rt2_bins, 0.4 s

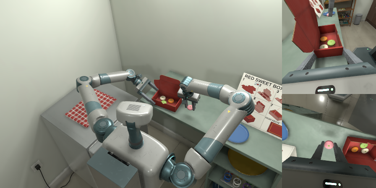R 591 -4 85, 24 0 -97, -7 100 -1, 41. L 604 263 19, 7 -85 -53, -100 -9 1, 103. Base. Camera -424 -481 1316, 54 47 -70, 58 -81 -9

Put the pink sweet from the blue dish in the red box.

0 131 202 125 128 128 128 179 128 128 128 128 128 128 52 128 128 128
